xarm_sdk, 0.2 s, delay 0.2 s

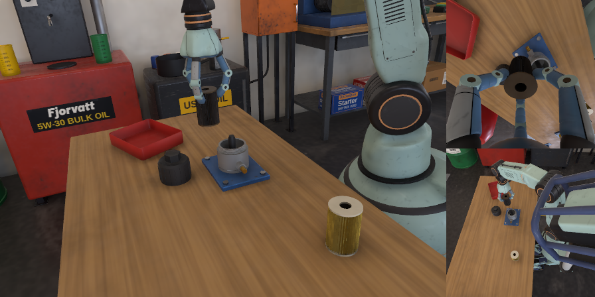R 310 -235 191, -1 0 -100, -35 94 0, 46, tips 0 -31 145, 27 16 145, -28 16 145. Base. Camera 575 506 427, -33 -83 -44, -91 41 -8
arm.set_servo_cartesian([310.4, -234.8, 190.6, 179.9, -0.3, -159.3])
arm.set_gripper_position(278)
arm.move_thumb(0.0, -30.9, 145.2)
arm.move_index(26.7, 15.9, 145.4)
arm.move_middle(-27.7, 15.7, 145.5)
base.move(0.0, 0.0, 0.0)

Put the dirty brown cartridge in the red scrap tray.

arm.set_servo_cartesian([357.4, -322.8, 172.8, 180.3, -0.2, -163.4])
arm.set_gripper_position(190)
arm.move_thumb(0.0, -4.1, 132.7)
arm.move_index(-5.5, -3.5, 125.8)
arm.move_middle(5.7, -3.3, 125.8)
base.move(-0.1, 0.0, 0.0)
